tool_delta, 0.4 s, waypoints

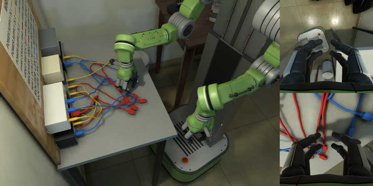R -56 805 686, 0 100 0, 54 0 84, 28, tips 18 -22 146, 18 22 146, -18 22 147, -18 -21 146. L 219 790 417, -1 100 0, -98 -1 -20, 20, tips 18 18 147, 18 -18 147, -18 -18 147, -18 18 147. Base. Camera 841, 0 78 63, 100 0 0

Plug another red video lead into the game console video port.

R497496521500500502501t500501500i500500500m500500499r500500500 L500500500500500500501t500499500i500499501m500500500r500501500
